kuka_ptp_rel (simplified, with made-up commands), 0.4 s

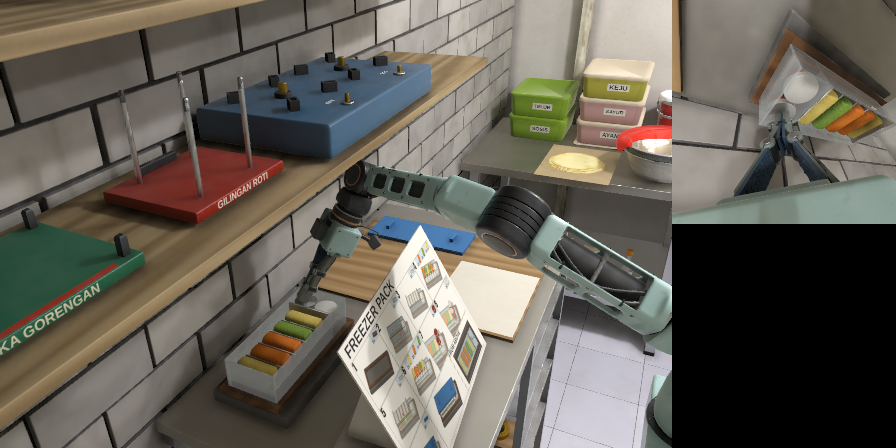R joints -9 58 -45 53 67 72 102, 771 -5 113, 36 35 -86, -71 71 -1, 0. Torso joints 341. Base. Camera 168 881 825, 45 -77 -46, -87 -48 -5

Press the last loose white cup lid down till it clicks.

PTP_REL {A1 0.18, A2 0.70, A3 0.31, A4 -0.41, A5 0.14, A6 -0.40, A7 0.00}
